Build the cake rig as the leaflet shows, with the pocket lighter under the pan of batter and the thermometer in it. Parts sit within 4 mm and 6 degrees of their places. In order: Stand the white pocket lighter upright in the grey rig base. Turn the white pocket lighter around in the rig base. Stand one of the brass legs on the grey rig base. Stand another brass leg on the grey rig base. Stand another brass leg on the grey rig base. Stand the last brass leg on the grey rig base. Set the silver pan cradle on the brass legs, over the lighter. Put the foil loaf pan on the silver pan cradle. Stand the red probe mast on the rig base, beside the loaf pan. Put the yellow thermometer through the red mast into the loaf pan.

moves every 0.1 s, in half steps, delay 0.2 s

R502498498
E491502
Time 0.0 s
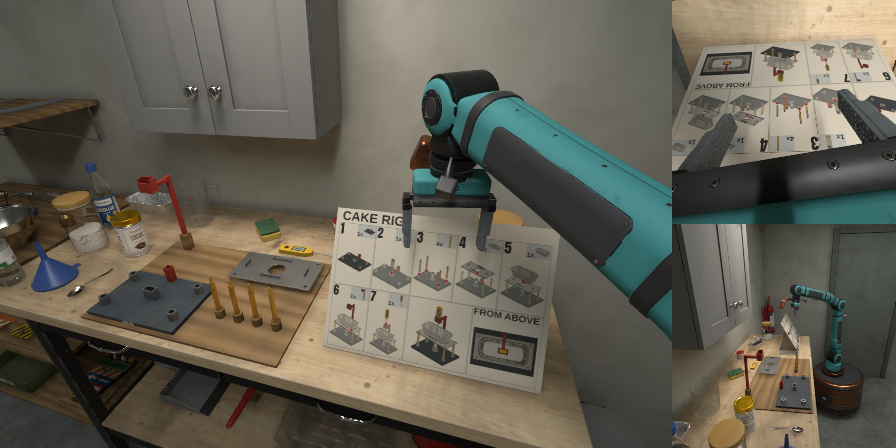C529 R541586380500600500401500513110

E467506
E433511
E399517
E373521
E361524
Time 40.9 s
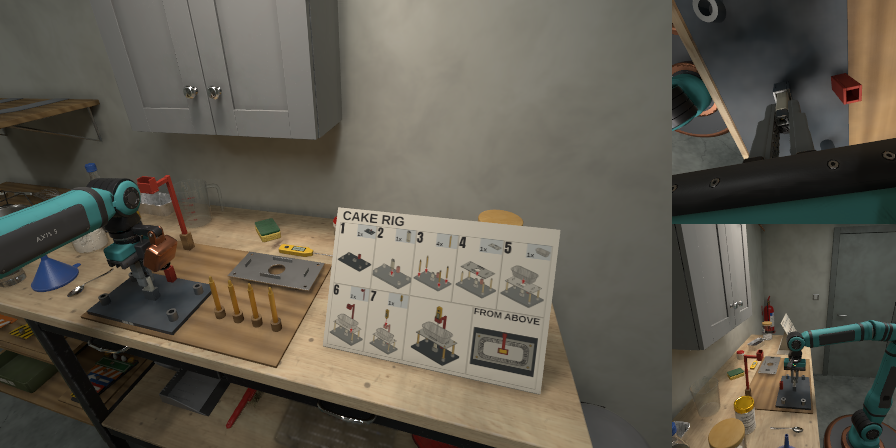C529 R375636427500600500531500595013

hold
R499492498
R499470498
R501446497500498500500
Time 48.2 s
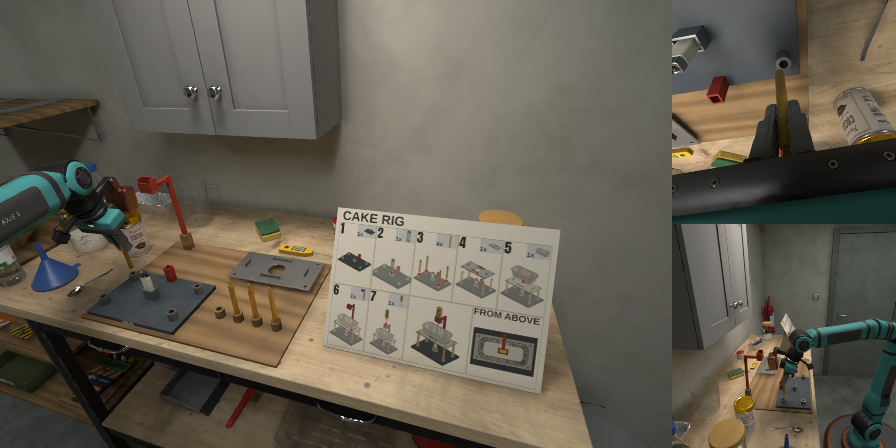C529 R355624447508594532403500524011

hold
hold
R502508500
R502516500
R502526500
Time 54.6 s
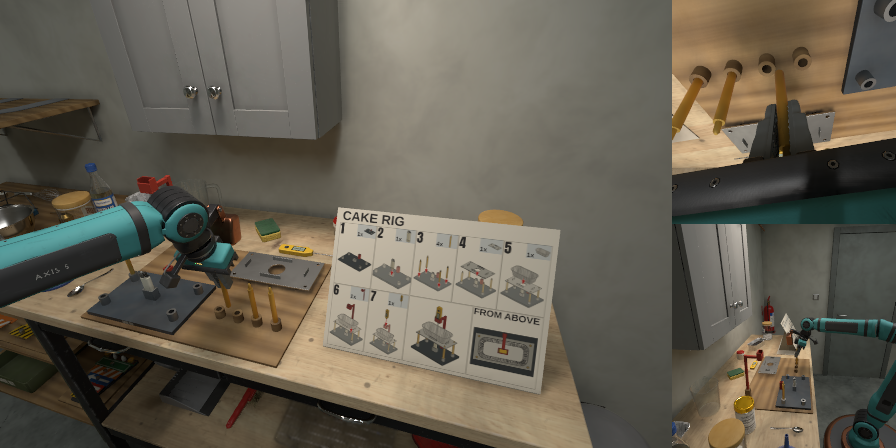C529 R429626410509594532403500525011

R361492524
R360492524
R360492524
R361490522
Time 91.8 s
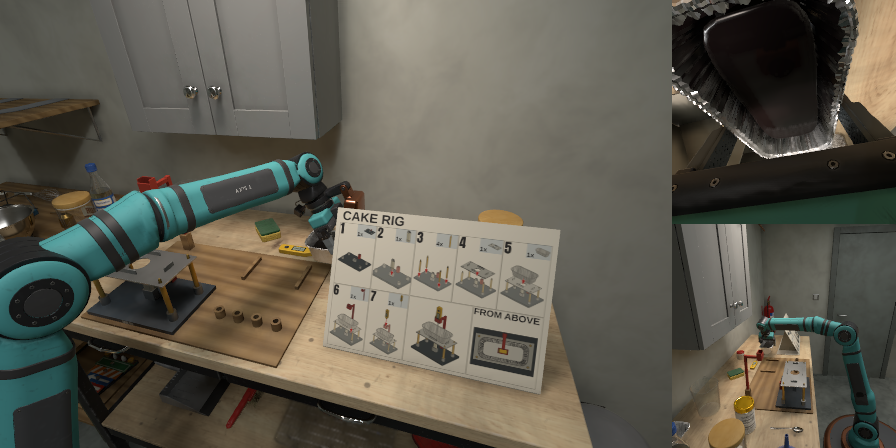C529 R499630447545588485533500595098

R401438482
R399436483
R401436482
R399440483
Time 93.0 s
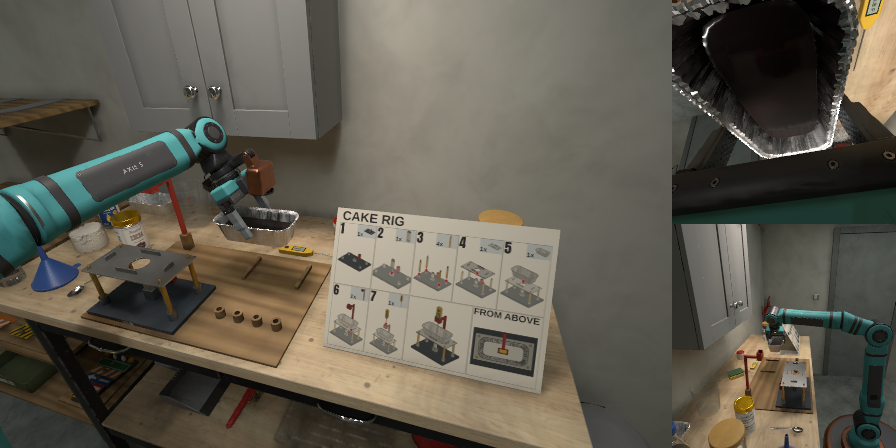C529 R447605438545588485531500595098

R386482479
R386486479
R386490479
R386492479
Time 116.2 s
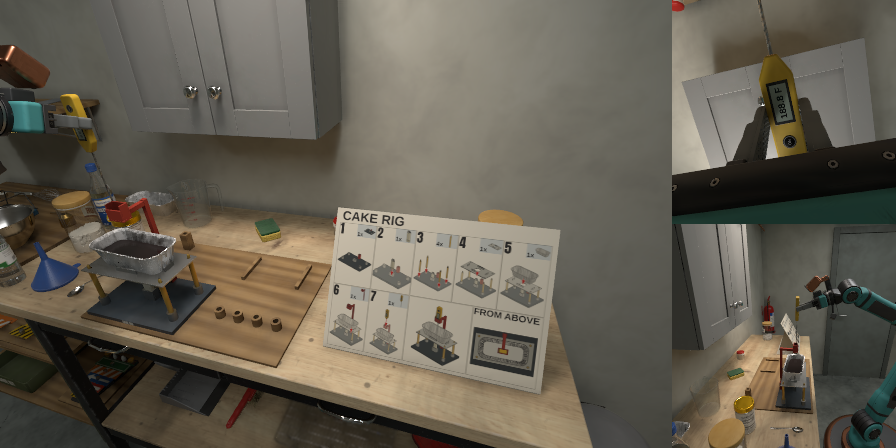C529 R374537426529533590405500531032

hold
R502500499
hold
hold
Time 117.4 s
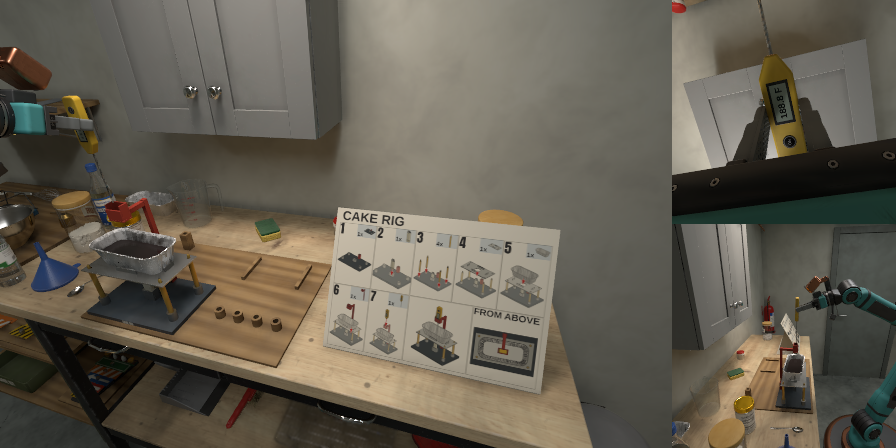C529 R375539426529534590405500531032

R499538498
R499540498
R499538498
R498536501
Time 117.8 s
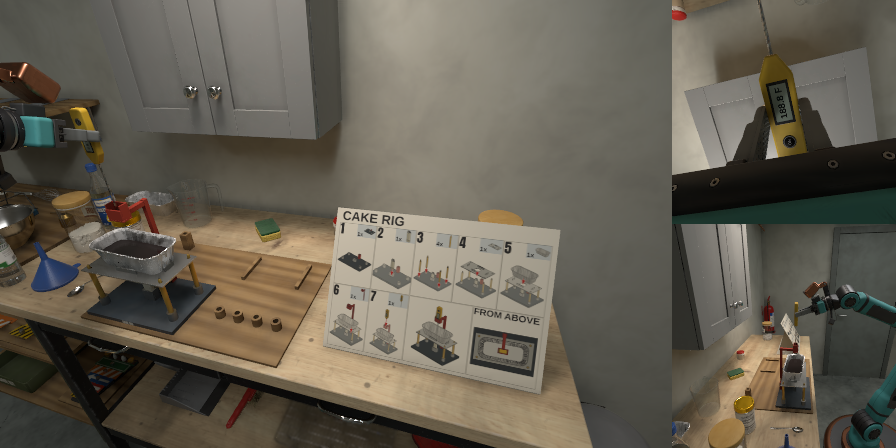C529 R375545427529534590405499531032

R499524498
hold
R499502498
hold
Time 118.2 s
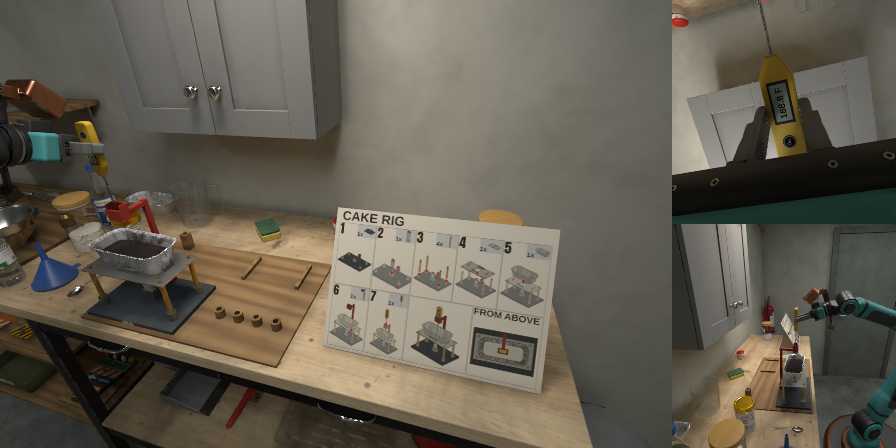C529 R375550427529534590405499531032

hold
R500520500
R500542500
R500566500
R499574498
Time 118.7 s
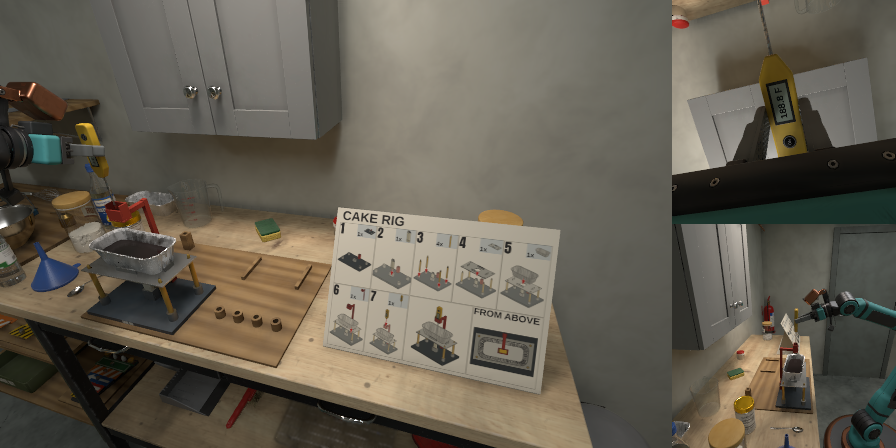C529 R375552427529534590405499531032

R499572498
R499564498
R500554500
R500550500
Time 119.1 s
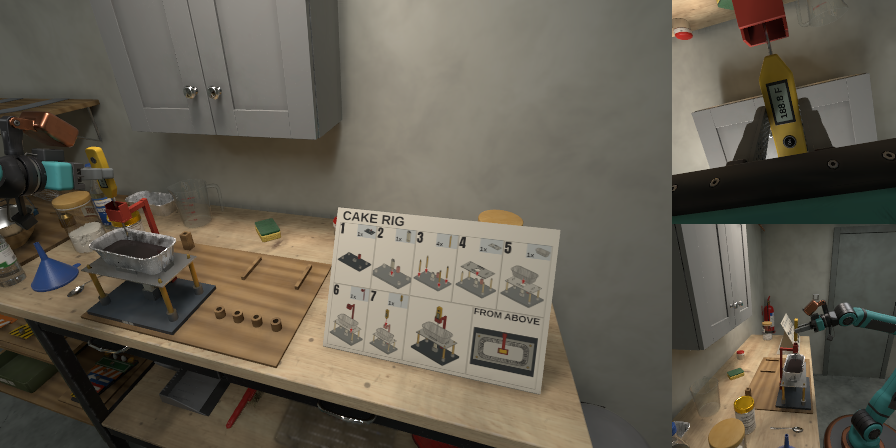C529 R375564427529534590405500531032

R501544502
R501540502
R501526502
hold
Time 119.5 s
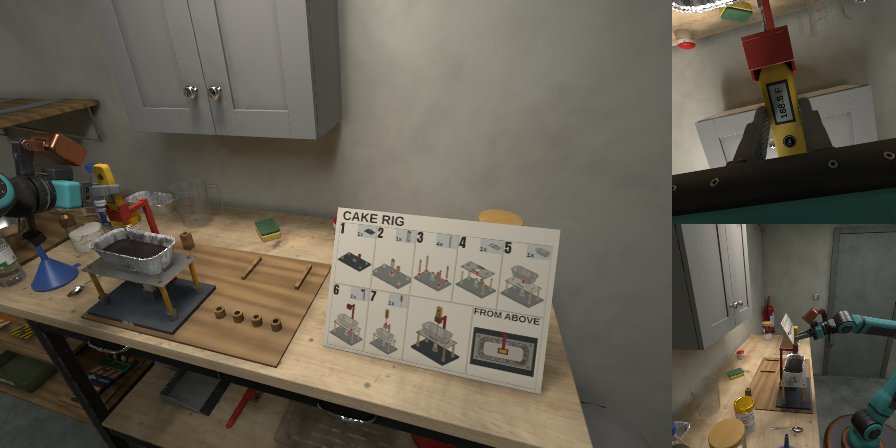C529 R375573427529534590405499531032

hold
hold
R499498498500500500524
hold
hold
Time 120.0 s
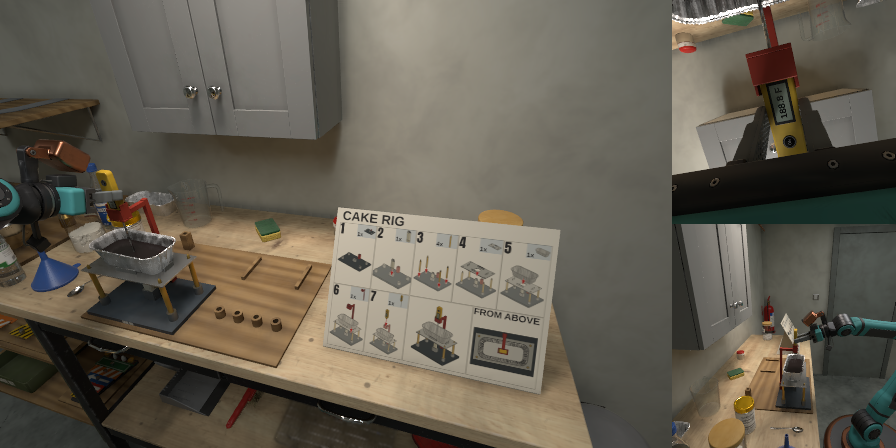C529 R375576427529534590405499531032

hold
R499498496498500501500
R494496483490500503500
R488490462483500506500
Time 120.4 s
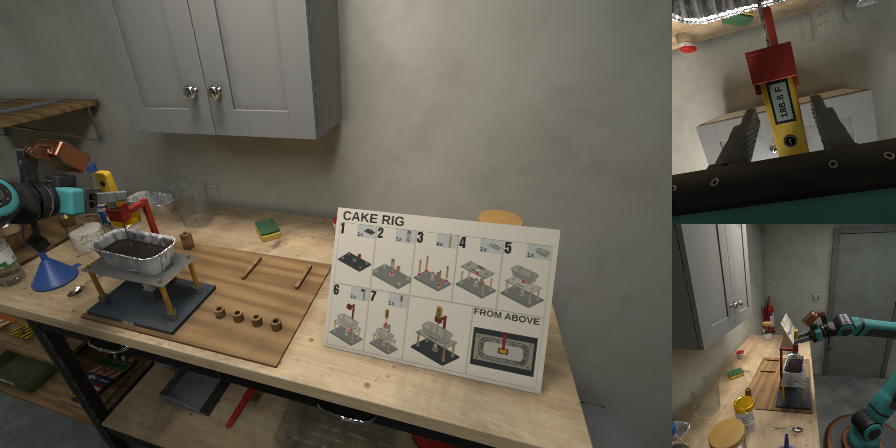C529 R375576427529534590405499531056

R481486441473500509500
R476482428468500511500
R475482422464500512500
R473482423464500512500
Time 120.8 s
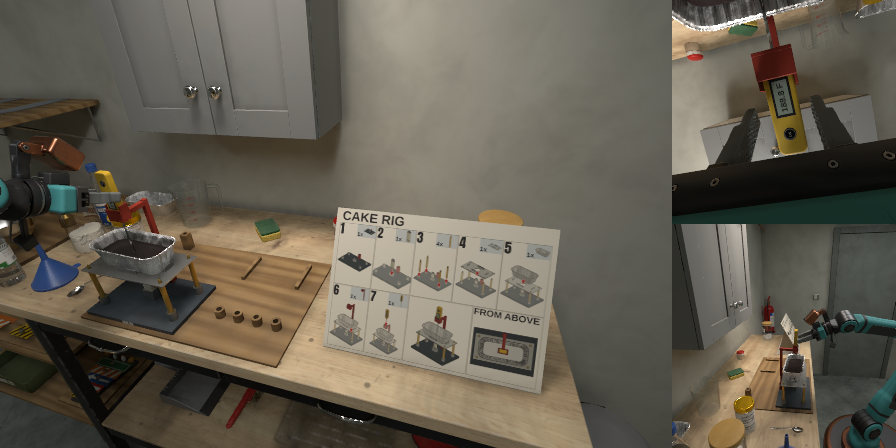C529 R374574422528542586405499531056

R475484430466500511500
R481486441471500509500
R488490462481500506500
hold
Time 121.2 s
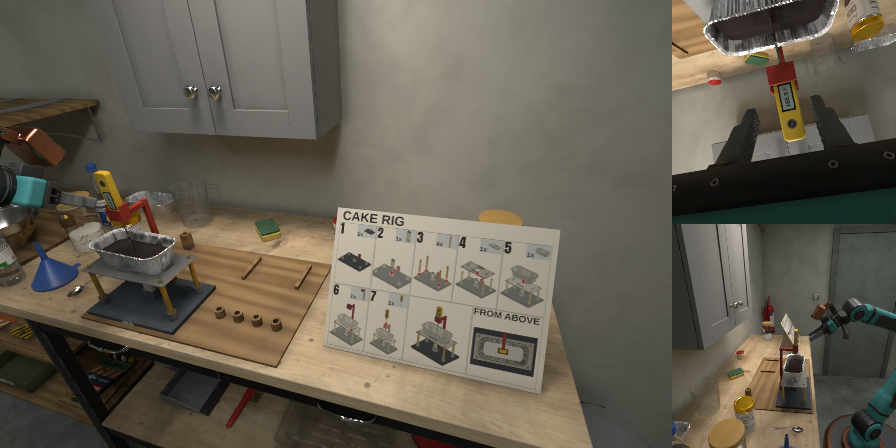C529 R369572409524560576405499531056

hold
hold
hold
hold
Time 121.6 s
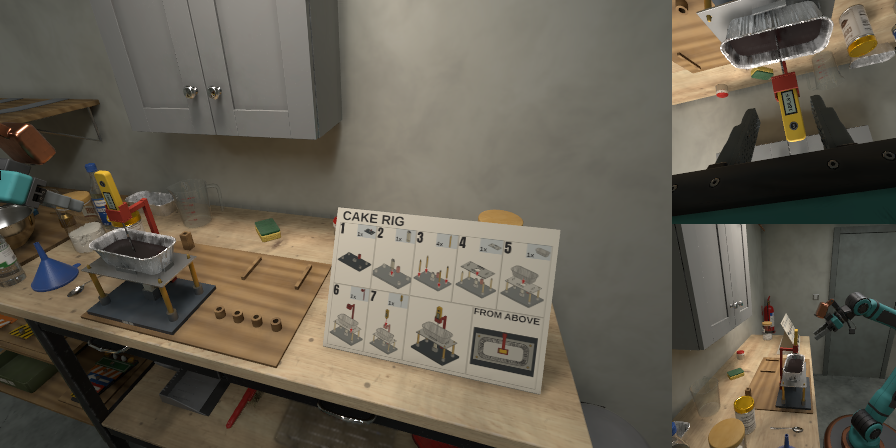C529 R368570404523567571405499531056

hold
hold
hold
hold
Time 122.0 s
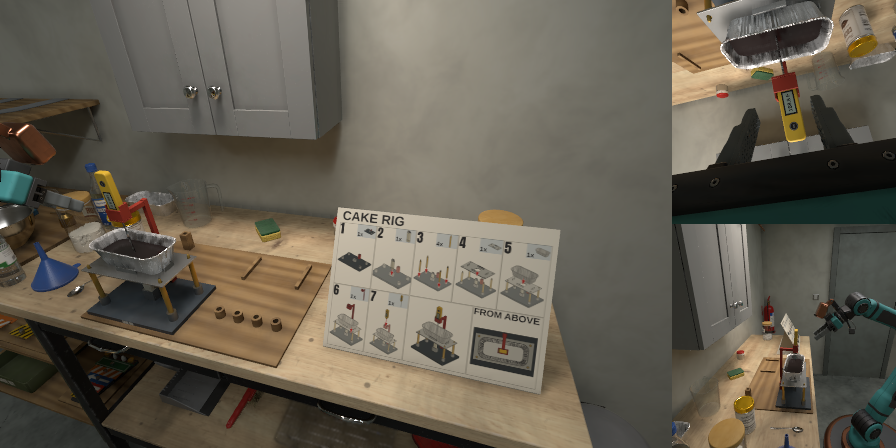C529 R368570404523567571405499531056

hold
hold
hold
hold
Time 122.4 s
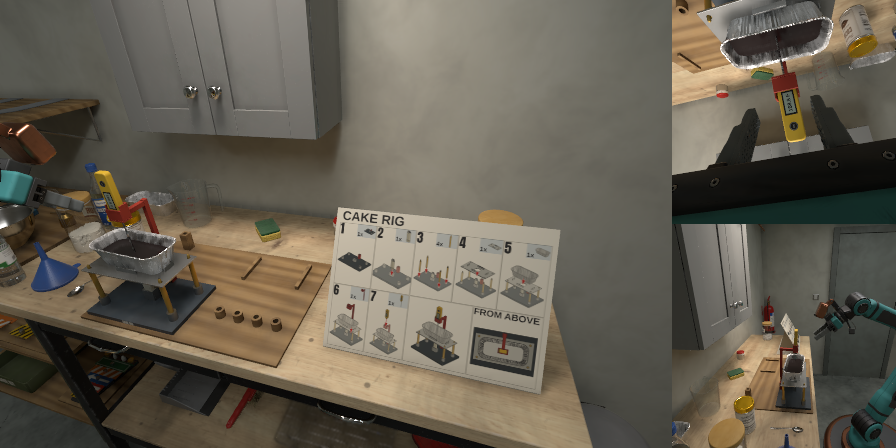C529 R368570404523567571405499531056

done
